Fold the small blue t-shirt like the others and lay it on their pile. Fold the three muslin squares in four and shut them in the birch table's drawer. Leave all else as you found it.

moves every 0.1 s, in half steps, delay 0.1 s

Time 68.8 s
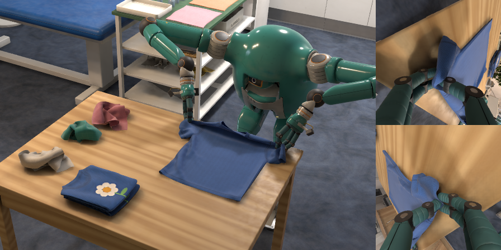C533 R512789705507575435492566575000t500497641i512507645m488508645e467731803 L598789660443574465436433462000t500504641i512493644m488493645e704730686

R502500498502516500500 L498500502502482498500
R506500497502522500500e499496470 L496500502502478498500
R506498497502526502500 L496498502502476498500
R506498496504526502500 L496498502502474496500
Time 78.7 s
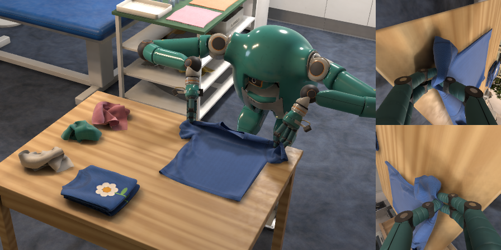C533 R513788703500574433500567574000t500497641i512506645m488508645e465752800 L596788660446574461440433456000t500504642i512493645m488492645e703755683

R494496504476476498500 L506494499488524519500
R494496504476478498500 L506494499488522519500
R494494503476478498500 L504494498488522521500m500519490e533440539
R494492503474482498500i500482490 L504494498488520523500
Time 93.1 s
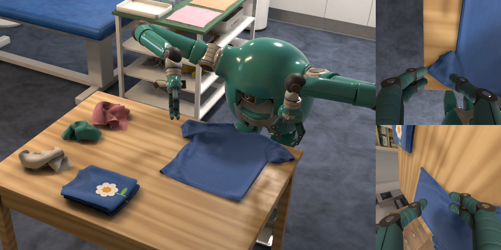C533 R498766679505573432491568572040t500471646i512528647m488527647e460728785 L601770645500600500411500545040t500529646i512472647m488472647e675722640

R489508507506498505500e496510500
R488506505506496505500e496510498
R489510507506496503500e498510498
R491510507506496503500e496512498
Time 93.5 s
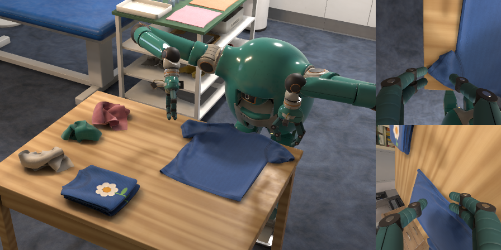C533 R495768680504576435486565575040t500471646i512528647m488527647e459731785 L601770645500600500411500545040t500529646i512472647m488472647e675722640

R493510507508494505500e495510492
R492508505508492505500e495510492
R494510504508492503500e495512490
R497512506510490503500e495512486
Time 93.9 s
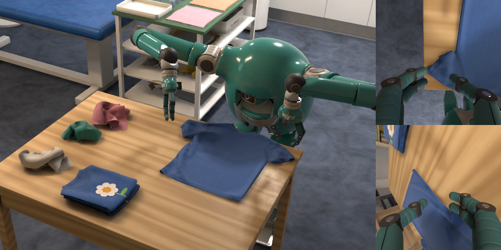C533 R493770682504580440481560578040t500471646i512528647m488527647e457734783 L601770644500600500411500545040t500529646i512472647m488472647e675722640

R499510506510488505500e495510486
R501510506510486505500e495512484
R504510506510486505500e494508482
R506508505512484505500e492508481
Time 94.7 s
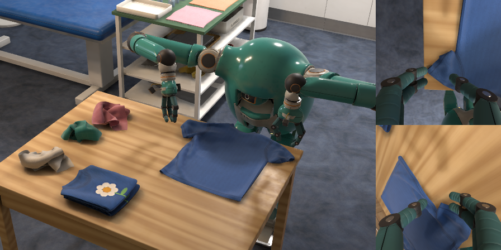C533 R495774685510589456460544580040t500471646i512528647m488527647e455737775 L601770645500600500411500545040t500529646i512472647m488472647e675722640

R513504507512478505500e496498476
R512502505513478507500e496496472
R513500507513478507500e497494470
R513500507513478507500e499490470
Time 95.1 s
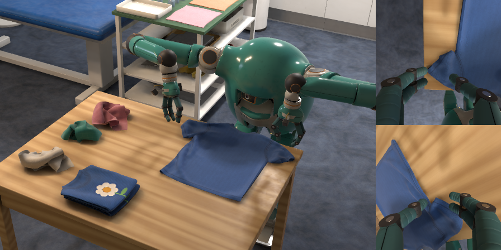C533 R497775686512593466446535577040t500471646i512528647m488527647e454736769 L601770645500600500411500545040t500529646i512472647m488472647e675722640

R511498509513478507500e500486476
R509496509513478507500e502484474
R509494509511478509500e500486478
R509494509511478509500e502484476
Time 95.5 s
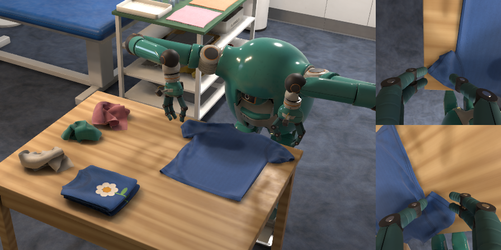C533 R499774689512597477432525569040t500471646i512528647m488527647e455733763 L601770645500600500411500545040t500529646i512472647m488472647e675722640

R507494509513480507500e502480480
R505492510511482507500e504482480
R503492512511484507500e504484482
R501490512511484509500e505480484
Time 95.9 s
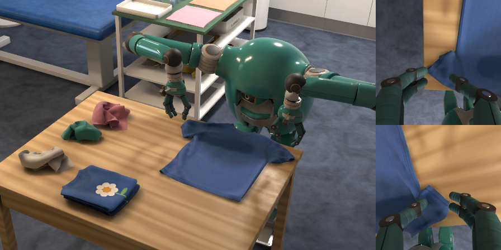C533 R501773691509599486422515560040t500471646i512528647m488527647e455729759 L601770645500600500411500545040t500529646i512472647m488472647e675722640

R501490510509484507500e505480488
R501490508509486507500e505482486
R501492508509488507500e505480488
R501492508506490505500e505482492
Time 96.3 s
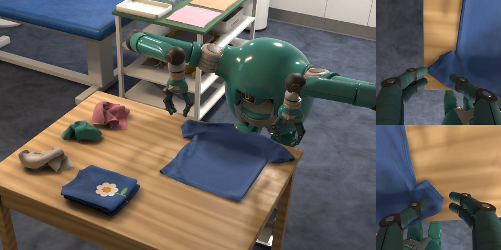C533 R501771693504600494415507552040t500471646i512528647m488527647e456724756 L601770645500600500411500545040t500529646i512472647m488472647e675722640

R499492508506492503500e504488496
R499494508506494503500e503490494
R499494506504494504500e504490496
R498494504502494504500
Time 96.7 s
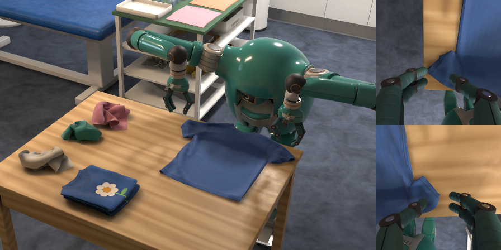C533 R500769695501600498412502547040t500471646i512528647m488527647e457722755 L601770645500600500411500545040t500529646i512472647m488472647e675722640

R498498502502496502500
R500498502
hold
hold
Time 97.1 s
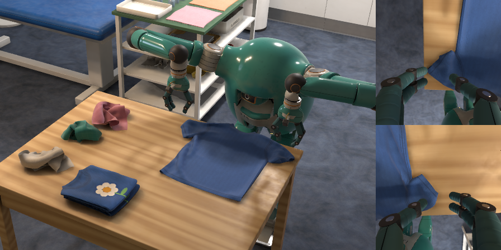C533 R500769696500600500411500545040t500471646i512528647m488527647e457722755 L601770645500600500411500545040t500529646i512472647m488472647e675722640

hold
L506510505
L513522511t500499500i500501500m500501500
L519532514t500495499i500504499m500504499
L522540518t500498500i500503500m500503500
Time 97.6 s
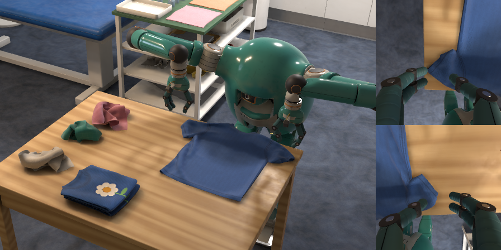C533 R500769696500600500411501545040t500471646i512528647m488527647e457722755 L603773646500600500411500545039t500528646i512472647m488472647e677723641

L520542518t500494498i500505499m500505499
L515540515t500501500i500500501m500500501e519506508
L511538509i500499500m500499500e513502507
L506534505t500502501
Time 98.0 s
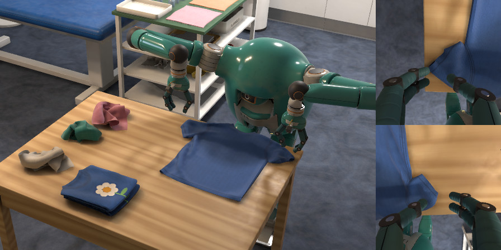C533 R500769696500600500411501545040t500471646i512528647m488527647e457722755 L607782649500600500411500545032t500525645i512476647m488476647e681724643

L503532506
L500530504
L500524502
L500516502
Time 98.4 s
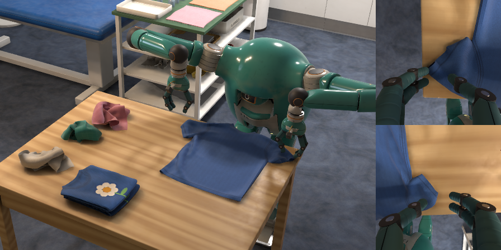C533 R500769696500600500411501545040t500471646i512528647m488527647e457722755 L607789650500600500411500545035t500526645i512475646m488475646e681726642

L500508502
hold
hold
L500502500
L500504498
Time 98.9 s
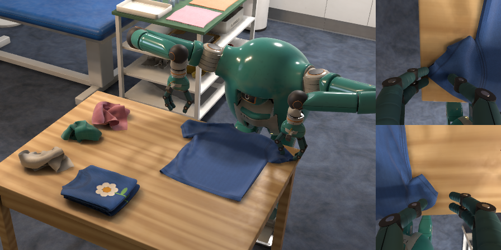C533 R500769696500600500411501545040t500471646i512528647m488527647e457722755 L607790651500600500411500545035t500526645i512475646m488475646e681727642

L500504500
L500504500
L502504500
L502504500
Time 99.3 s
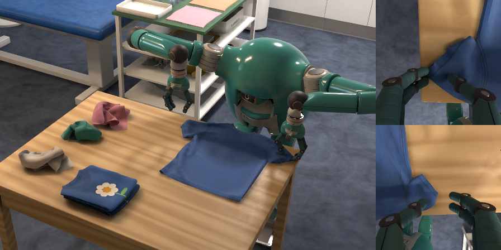C533 R500769696500600500411501545040t500471646i512528647m488527647e457722755 L607791651500600500411500545034t500526645i512475646m488475646e681727642

L500504500t500495499i500503499m500503499
L498504502t500483495i500512497m500512497
L496504502500500500500t500473489i500521493m500520493
L494504503t500474487i500522492m500522492
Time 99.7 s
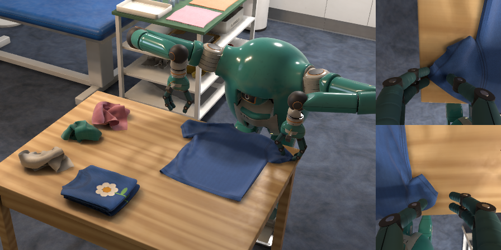C533 R500769696500600500411501545040t500471646i512528647m488527647e457722755 L607791651500600500411500545017t500515643i512482645m488482645e681727642

L494502503t500482491i500517494m500517494
L494502503t500491498i500510498m500510498
L494504503t500488495i500512496m500512496
L496504502
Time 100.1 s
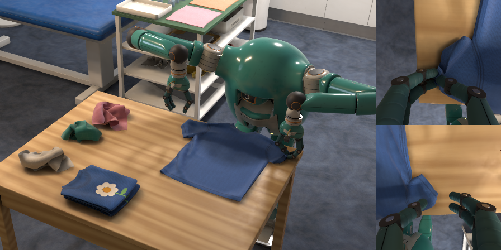C533 R500769696500600500411500545040t500471646i512528647m488527647e457722755 L606792651500600500411500545000t500504639i512491643m488491643e679727641

L496504502t500485492i500515494m500515494
L494504504t500486493
L494504504t500485492
L494506503t500484491i500516493m500516493
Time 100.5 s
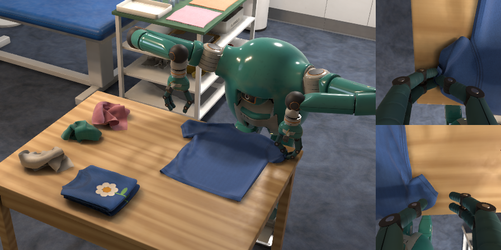C533 R500769696500600500411500545040t500471646i512528647m488527647e457722755 L605792652500600499411500545000t500503640i512491644m488492644e678727640

L496506502i500517493
L496504502m500517492
Lt500484490i500517492
Lt500483490i500518492
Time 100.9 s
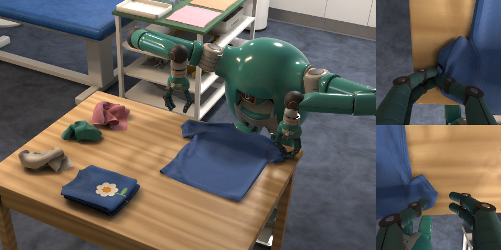C533 R500769696500600500411500545040t500471646i512528647m488527647e457722755 L604792652500600499411500545000t500503640i512492644m488492644e677728640

hold
Lm500517492
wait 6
L498494502
L496482502
L492466503t500482489i500518491m500518491
L486456505502500500500
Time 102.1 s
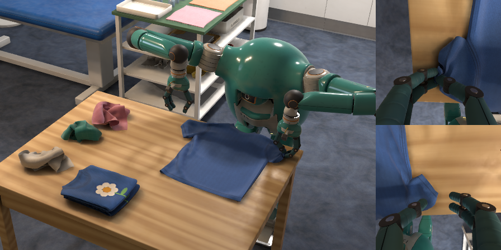C533 R500769696500600500411500545040t500471646i512528647m488527647e457722755 L604790652500600500411500545000t500504641i512492645m488492644e677727640

L481454508502500498500
L477456510500502496500
L473458512498500496500
L469460515498500496500
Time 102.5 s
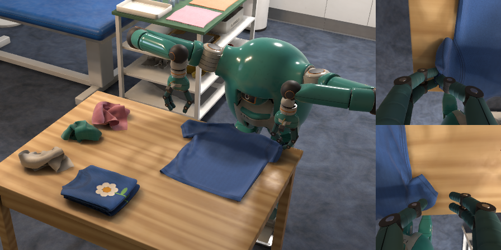C533 R500769696500600500411500545040t500471646i512528647m488527647e457722755 L599779654502600500411501546000t500504641i512492644m488493644e670723637

L465466517498500496500e445474489
L462474519497500494500
L460480520497500492500
L458484520495500492500
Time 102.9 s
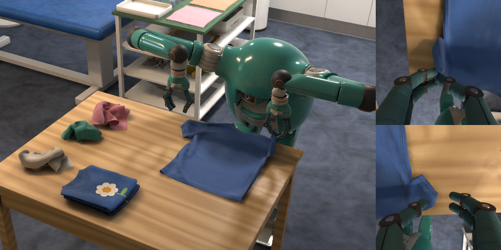C533 R500769696500600500411500545040t500471646i512528647m488527647e457722755 L591773658505600498411506545000t500504641i512492644m488493644e657718634

L456488522495500492500
L454490522495500490500
L452492522495500490500
L452494522495500490500
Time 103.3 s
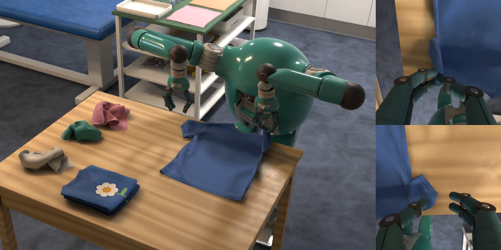C533 R500769696500600500411500545040t500471646i512528647m488527647e457722755 L583770662511599495412512545000t500504641i512492644m488493644e644716633

L454500524495500492500
L456506524495500492500e429490512
L456514524495500492500e427492516
L456520522495500490500
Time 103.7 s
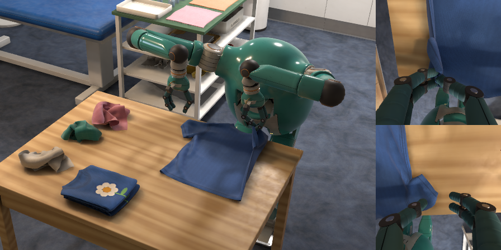C533 R500769696500600500411500545040t500471646i512528647m488527647e457722755 L572770667519598491413521544000t500504641i512492644m488493644e624714635

L458524522495500490500
L460528522495500492500
L463530519496500494500
L467532517496502494500
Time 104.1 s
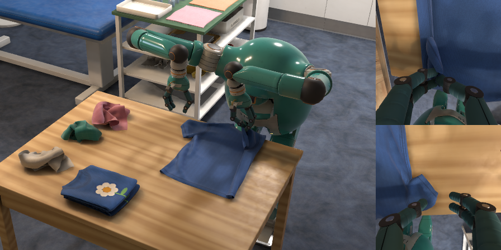C533 R500769696500600500411500545040t500471646i512528647m488527647e457722755 L563776672526596488414528543000t500504641i512492644m488493644e609716639

L471536515497502494500
L475540514498500496500
L481534510498500498500
L487526507498500498500
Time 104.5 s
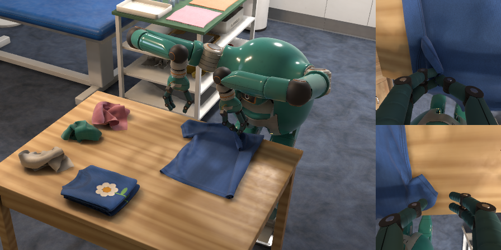C533 R500769696500600500411500545040t500471646i512528647m488527647e457722755 L557784675529595486416533543000t500504641i512492644m488493644e600720641

L494514504
hold
L500500500
hold
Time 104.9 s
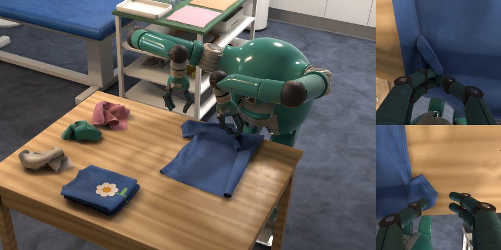C533 R500769696500600500411500545040t500471646i512528647m488527647e457722755 L556786676530594485416533543000t500504641i512492644m488493644e599721642

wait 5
L500500500500500498500
hold
hold
hold
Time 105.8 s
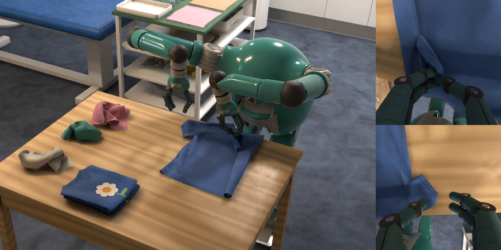C533 R500769696500600500411501545040t500471646i512528647m488527647e457722755 L556786676531594485416534543000t500504641i512492644m488492645e599721642

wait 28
L496500502500496500500
L491500507498492502500
L485500513496488502500
L481500516494486503500
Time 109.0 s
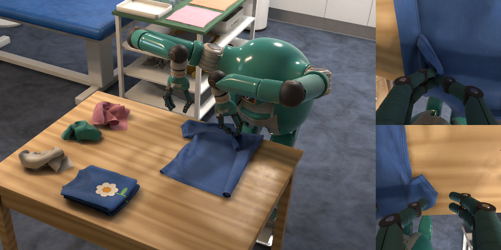C533 R500769696500600500411500545040t500471646i512528647m488527647e457722755 L554786677530594485414534538000t500504641i512492644m488492645e597721643

L479502516494486501500
L479504516494484501500i500518491
L479506514494482503500e481490518
L481506514494482504500e485490515
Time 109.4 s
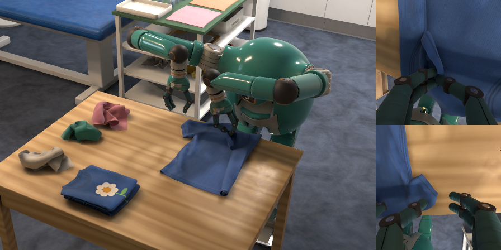C533 R500769696500600500411500545040t500471646i512528647m488527647e457722755 L550787680531594485410534526000t500504641i512492644m488492645e592720647

L485506511496486504500e487498511
L489508507498490502500e491502507
L494504503e492504505
hold
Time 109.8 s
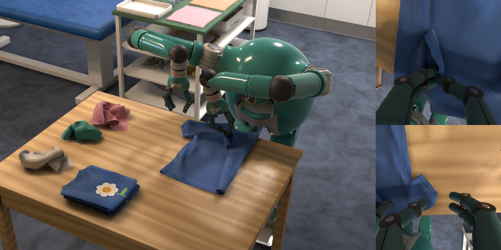C533 R500769696500600500411500545040t500471646i512528647m488527647e457722755 L547788682531594485407533518000t500504641i512492644m488492645e590720649

hold
L500500500
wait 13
Lt500482490i500517492m500517492
L500500502t500490495i500511495m500511495
Lt500504502i500499500m500499500
Lt500511504i500494502m500494502
Lt500512505i500493502m500493502
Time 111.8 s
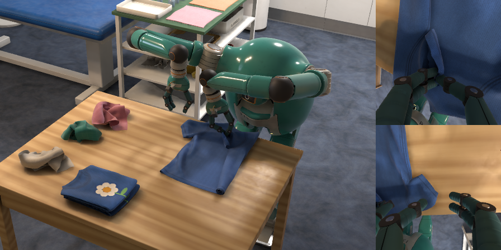C533 R500769696500600500411501545040t500471646i512528647m488527647e457722755 L547788682531594485407533518000t500506642i512491645m488491645e590720649

Lt500509503
Lt500506501i500495501m500495500
L498498500t500503500i500497500
hold
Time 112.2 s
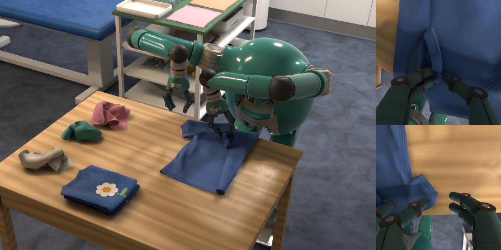C533 R500769696500600500411501545040t500471646i512528647m488527647e457722755 L547788682531594485407533518016t500517646i512484647m488484647e589720649

hold
L500498500t500503500i500497500m500497500
L498490500500502504500
L496478502503504508500t500504500i500495500m500496500
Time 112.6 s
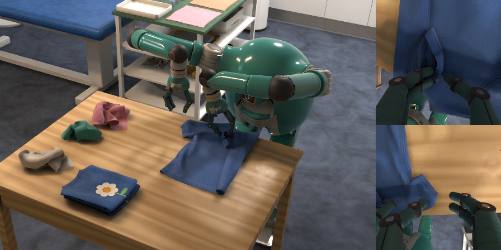C533 R500769696500600500411501545040t500471646i512528647m488527647e457722755 L547787682530594485407532519022t500520646i512482647m488481646e590719649

L494466503505506508500
L492460503505506508500t500503500i500497500m500497500
L492464501504504506500i500498500
L494472501504502504500
